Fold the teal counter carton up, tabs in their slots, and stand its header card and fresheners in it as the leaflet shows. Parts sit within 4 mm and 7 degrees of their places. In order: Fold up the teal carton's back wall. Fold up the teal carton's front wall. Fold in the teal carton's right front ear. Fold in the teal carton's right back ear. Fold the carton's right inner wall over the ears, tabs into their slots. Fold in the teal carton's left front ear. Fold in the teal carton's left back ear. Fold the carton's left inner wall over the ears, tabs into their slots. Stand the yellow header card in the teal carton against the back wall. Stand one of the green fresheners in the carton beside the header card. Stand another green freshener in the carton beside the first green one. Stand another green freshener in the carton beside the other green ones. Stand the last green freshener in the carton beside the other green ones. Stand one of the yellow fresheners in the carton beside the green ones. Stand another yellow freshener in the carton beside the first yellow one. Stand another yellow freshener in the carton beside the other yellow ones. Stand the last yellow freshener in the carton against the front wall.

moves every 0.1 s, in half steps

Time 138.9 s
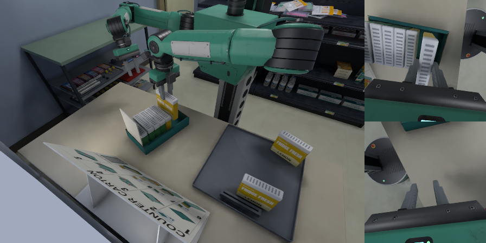C545 R439617453523594474426500432034e418574559 L481613401500600500574500568029e558541350

L503528500492500506500
L503556500485500513500
L507562501486500515500
L509554503492500512500
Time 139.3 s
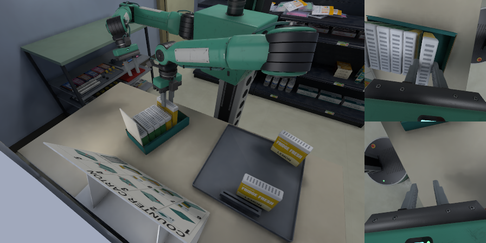C545 R438617453523594474426500433034e418574560 L481624401491599491573512567029e557542350

L506542500e489512500
L501526499499500501500e489508503
L500510500
hold
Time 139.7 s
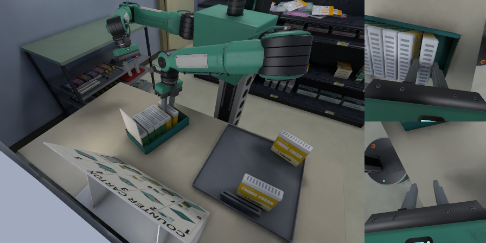C545 R438617453523594474426500432034e418574560 L481629401490599491573514567029e555544350

hold
hold
L503500500500500500510
L503500500500500500505
hold
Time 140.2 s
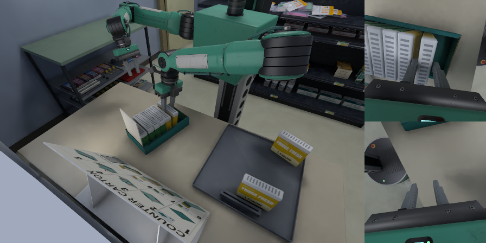C545 R438617453523594474426500432034e418574560 L481630401490599491573514567034e555544350

hold
L504482501
L507454504
L518436490500498500500
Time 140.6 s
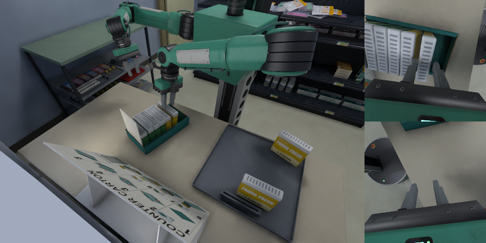C545 R438617453523594474426500432034e418574559 L482623401490599491573514567034e556542350

L536434465501496499500
L555450439501496499500
L570476417503494497500e598502463
L578494409504492496500e604514463
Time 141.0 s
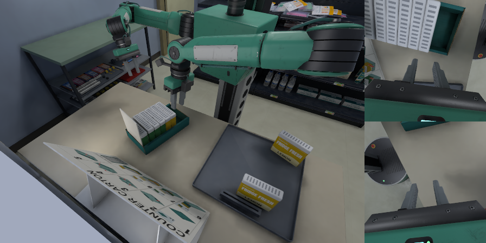C545 R439617453523594474426500432034e418574559 L494615386492599492570512570034e574539344

L578498409503492497500e608520467
L578498409503492497500e607524474
L578498409503492497500e606526481
L579498407503492497500e604528488
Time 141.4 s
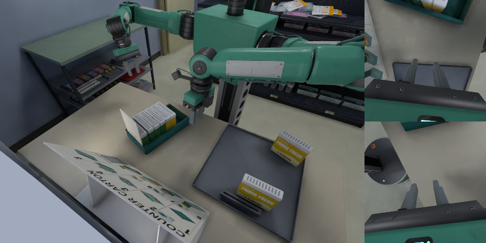C545 R438617453523594474426500432034e418574560 L511615365494600494566508575034e599545338

L579498407503492497500e599530494
L578498409503492497500e593530500
L577498410503492497500e585530506
L578496409501492496500e579530509
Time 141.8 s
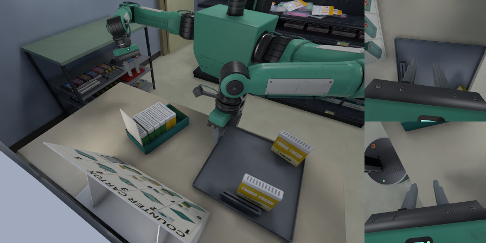C545 R439617453523594474426500432034e418574560 L529614344496600497561505579034e621551339

L577496407501492496500e570528511
L577496407503494497500
L578498409503494497500
L577502410501492496500
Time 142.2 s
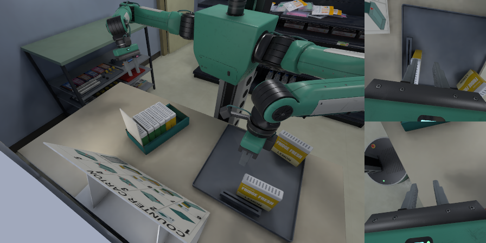C545 R439617453523594474426500432034e418574560 L546614324498600499557502582034e637559342

L574508413501492496500e536518512
L557522430501494499500
L531542461
L512540487499498499500
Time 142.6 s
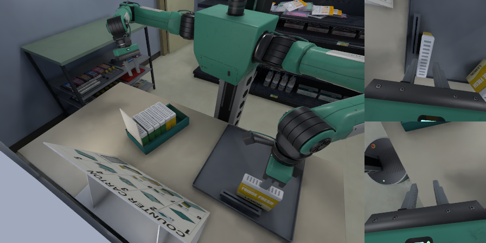C545 R439617453523594474426500432034e418574560 L556621311499600501554500584034e644564344

L503518497
hold
hold
hold
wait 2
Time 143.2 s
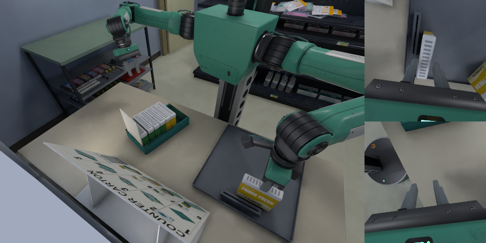C545 R439617453523594474426500432034e418574559 L556622311500600500554500584034e644564343

L499498504
hold
hold
hold
L500502500500500500511
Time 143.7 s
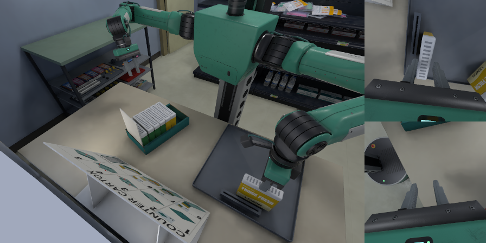C545 R439617453523594474426500432034e418574560 L556622311500600500554500584034e644564343

L500506500
L501510501
L501514501
L501518501
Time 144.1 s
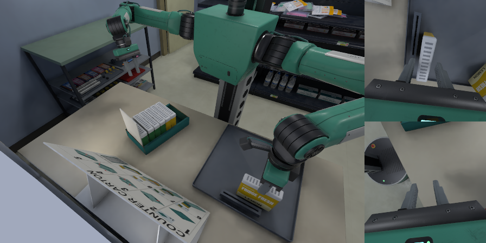C545 R439617453523594474426500432034e418574560 L556625311500600500554500584045e643565343

L501520501
L501516501
L501512501
L500506503
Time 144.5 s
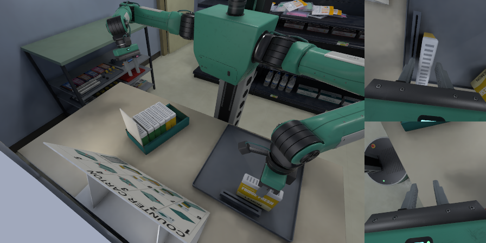C545 R439617453523594474426500432034e418574560 L556629311500600500554500584045e643566343

hold
hold
hold
L501498501500500500460
L501498501500500500460
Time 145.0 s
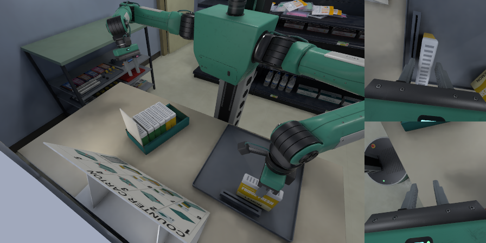C545 R439617453523594474426500432034e418574560 L556629311500600500554500584034e643566343

L501498501500500500466
hold
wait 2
L501496501
L501490501
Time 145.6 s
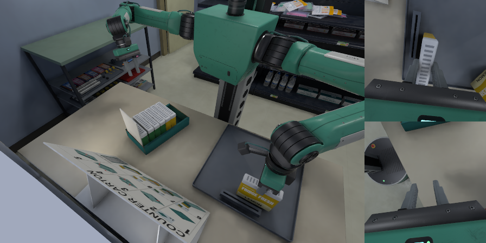C545 R439617453523594474426500432034e418574560 L556629311500600500554500584029e643566343

L501468501
L500436503e496480502
L500408503e494470503
L502388504e492468503
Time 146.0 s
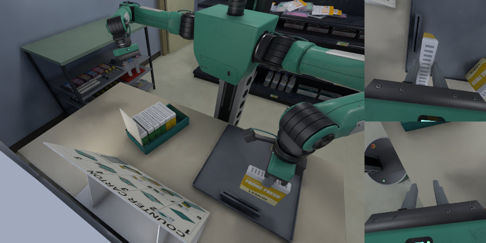C545 R439617453523594474426500432034e418574560 L556614311500600500554500584029e643562344

L493390516500502500500e487466502
L477406539500504500500
L458436565500506500500
L443472587500510500500
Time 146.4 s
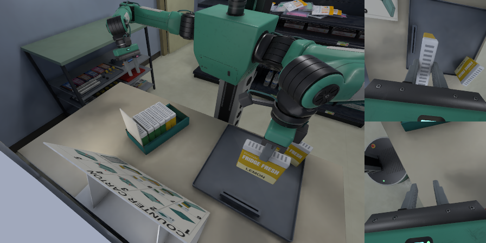C545 R439617453523594474426500432034e418574560 L549597321500600500557500582029e640555344

L436496597500510500500e454470490
L435502598500510500500e449468490
L435502601500510500500e440468490
L434504602500510500500e435468491
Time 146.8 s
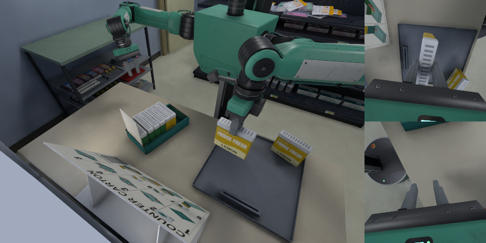C545 R439617453523594474426500432034e418574559 L534597343500600499563500577029e629549342

L434504602501512501500e428468492
L435504601501512501500e421468494
L436504599501510501500e412466500
L436502599501510501500e405468504
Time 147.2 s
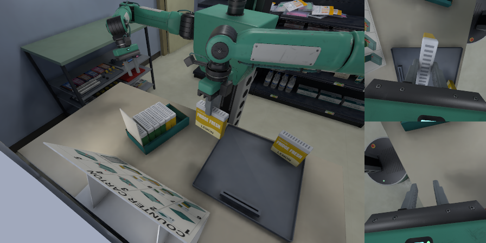C545 R439617453523594474426500432034e418573560 L520599365500600500570500572029e612541341

L434506600500510500500e400470507
L432512598500508500500e394472513
L431520594501506501500e392482516
L428530588e387490520
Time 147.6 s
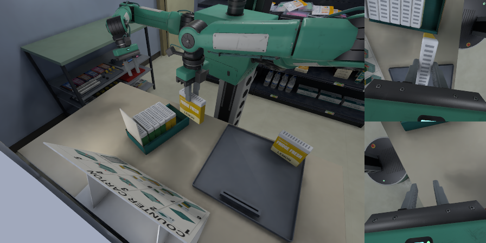C545 R438617453523594474426500432034e418574560 L504602386501600500574500568029e589535343

L426538584e385496526
L426540581e386502530
L436536571e402506531
L451528555
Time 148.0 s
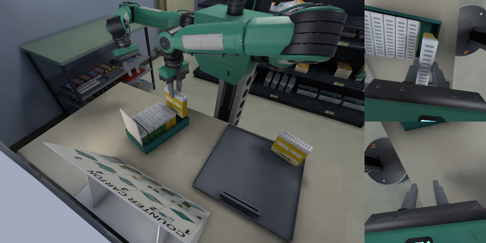C545 R438617453523594474426500432034e418573560 L489611403501600500574500568029e565534350

L470516535
L488506513
hold
L504498498
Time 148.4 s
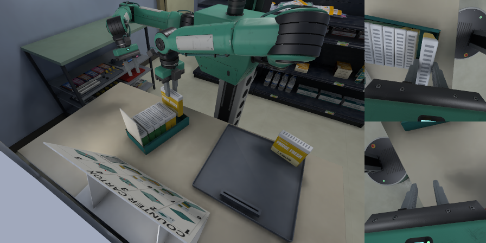C545 R439617453523594474426500432034e418573559 L486613406500600500574500568029e559535352

hold
hold
hold
L504498498
hold
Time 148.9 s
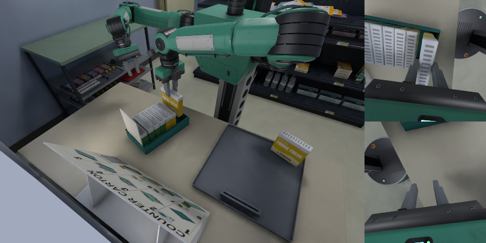C545 R438617453523594474426500432034e418573560 L486613406500600500574500568029e559535352

hold
hold
L504518501495500506500
L504540501489500512500
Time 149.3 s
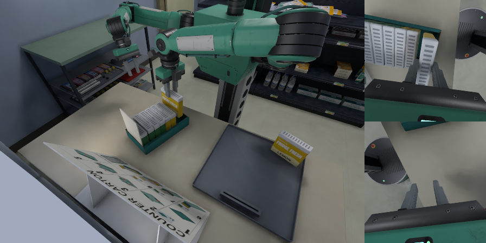C545 R438617453523594474426500432034e418573560 L486615406498600498574502568029e559535352

L504548501489500512500
L504548504490500510500
L506542503493500507500e485506505
L504532501496500504500e489506503
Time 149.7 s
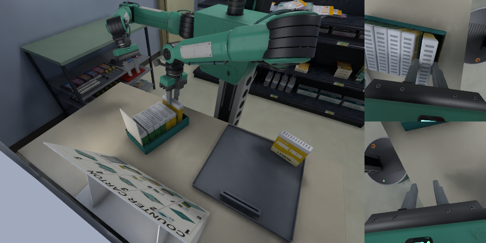C545 R438617453523594474426500432034e418573560 L487626406491599491573513567029e556537353

L503522500e492510500
L503516500e493510499
L503508500
L503500500
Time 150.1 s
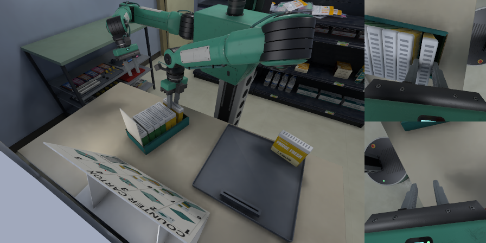C545 R438617453523594474426500432034e418574559 L487629406490599490573514567029e555538353

hold
hold
L503500500500500500510
L503500500500500500505
hold
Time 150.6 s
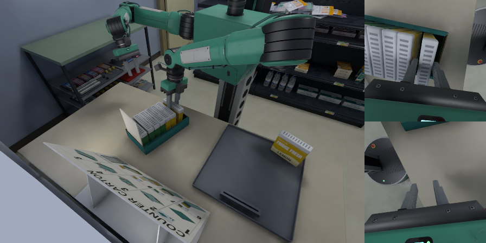C545 R438617453523594474426500432034e418574559 L487630406490599491573514567034e555538353

hold
L504484501
L506456503
L520438497
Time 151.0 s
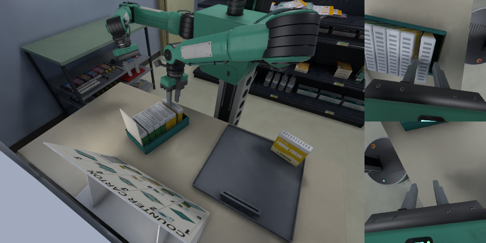C545 R438617453523594474426500432034e418574559 L487624406490599491573514567034e557536353

L543432483500502500500
L571448468501502499500
L592476458503500497500e601492466
L606494452503500497500
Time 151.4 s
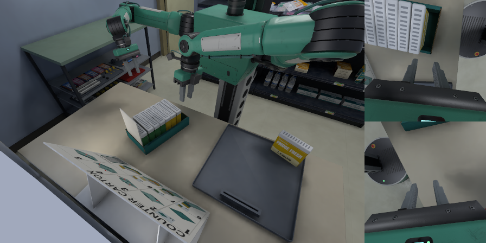C545 R439617453523594474426500432034e418574559 L504615399491599492573512567034e575532348

L608498450503502497500
L608498450503502497500
L609500449501500496500e628530481
L610500450501500496500e636534490
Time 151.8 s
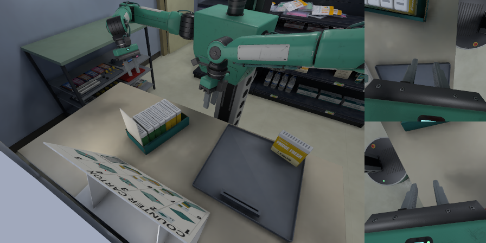C545 R438617453523594474426500432034e418574560 L527615387493600494574510566034e603537342

L610498450503502494500e641546499
L609498449e643558509
L609500449503500497500e642572521
L609500449503500497500e641580534
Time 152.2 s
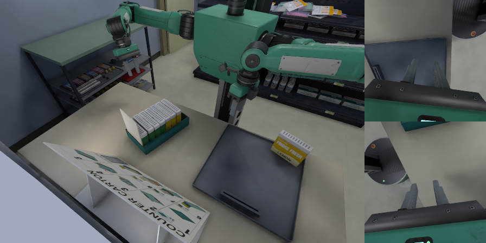C545 R439617453523594474426500432034e418574560 L551614376494600496575507566034e637551344

L609500449503502494500
L608498450
L608498450501500496500
L607500450501502496500
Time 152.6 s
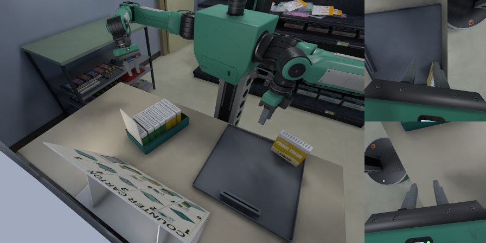C545 R439617453523594474426500432034e418574559 L574614365496600498576504565034e665574356

L609500449501502496500
L607504450503500494500
L603512452
L581526464500500494500e539544564
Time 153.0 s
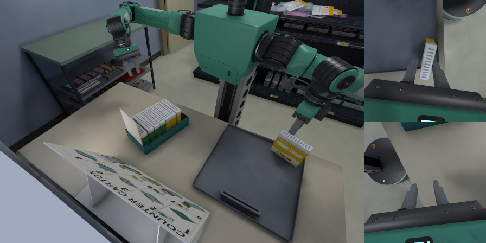C545 R439617453523594474426500432034e418574559 L597616354498600500576501565034e680595374

L546542480e528508546
L518538492e519490526
L506516497
L503502500
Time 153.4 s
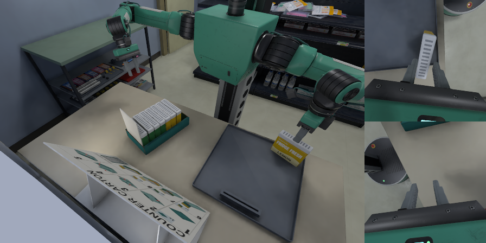C545 R439617453523594474426500432034e418574559 L601622352500600500576500565034e685596381

L501498501
hold
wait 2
L499500501
hold
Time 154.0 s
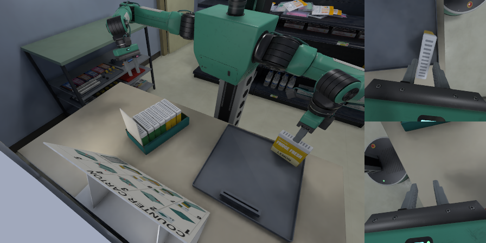C545 R439617453523594474426500432034e418574559 L600623353500600500576500565034e685596381

hold
hold
L499500504500502500511
L497504506500504500500e503490500
L499510504e503486503
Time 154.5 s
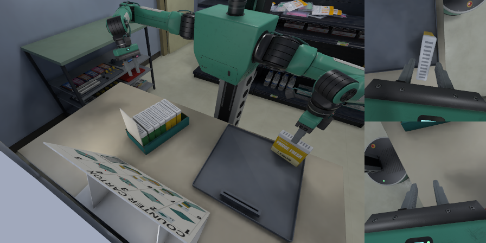C545 R439617453523594474426500432034e418574559 L600624353500600500577500563045e685595381

L500514503e504490504
L501514501
L501514501
L501510501
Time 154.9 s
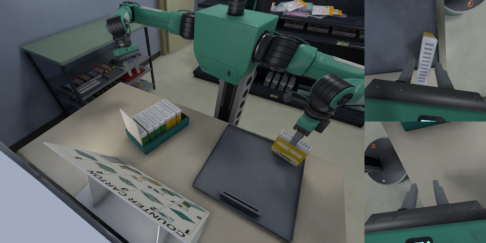C545 R439617453523594474426500432034e418574559 L600627353500600500577500563045e686594382

L500506503
hold
hold
hold
L501498501500500500460
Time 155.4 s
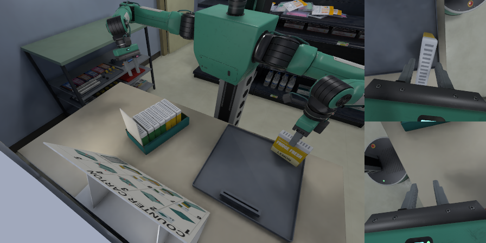C545 R439617453523594474426500432034e418574559 L600628353500600500577500563045e686594382

L501498501500500500460
L500498500500500500460
L500500500500500500490
L501500501499500501490
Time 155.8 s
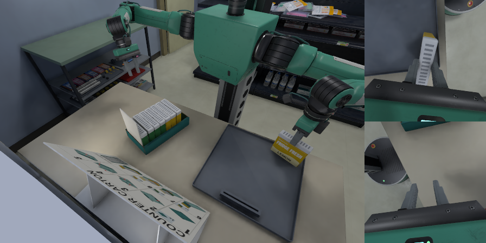C545 R439617453523594474426500432034e418574559 L600628353500600500577500563029e686593382

L501498501499500501490
L501496501
L501492501
L500470503
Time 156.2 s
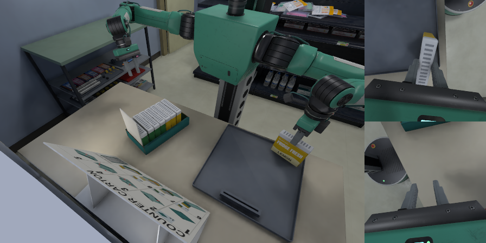C545 R439617453523594474426500432034e418574559 L600626353500600500577500563029e686594382

L500438503
L501412501
L501394501
L495400506
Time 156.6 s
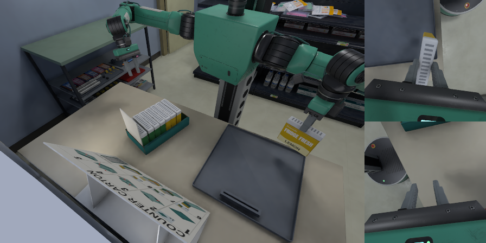C545 R439617453523594474426500432034e418574559 L600606353500600500577501563029e683591376

L482428510
L473450511e475460463
L472454512
L451466520
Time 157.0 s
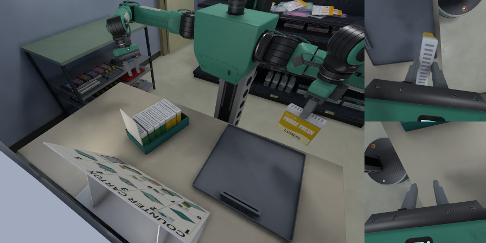C545 R439617453523594474426500432034e418573559 L593595355500600500577500563029e677583368

L417486532500498500500
L395498538e414458416
L391502540500498500500e400468417
L392502541501498501500e389474423
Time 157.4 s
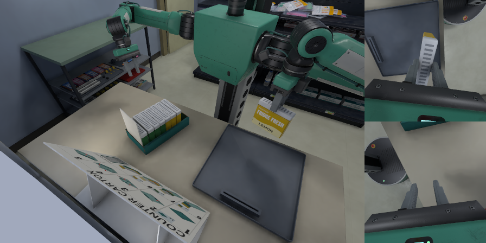C545 R438617453523594474426500432034e418574559 L570595363501600500576500565029e659574351

L392500541e383468431
L394502540499498501500e379468441
L392502541499496501500e374470450
L392502541e372472461
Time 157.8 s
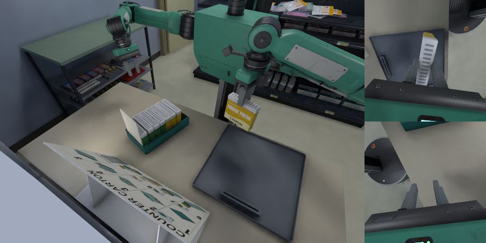C545 R439617453523594474426500432034e418574559 L546596372500600500575500566029e632567338

L394502540e370476471
L392502538501498501500e372478481
L392502538e370480492
L397506543499498501500e376482501
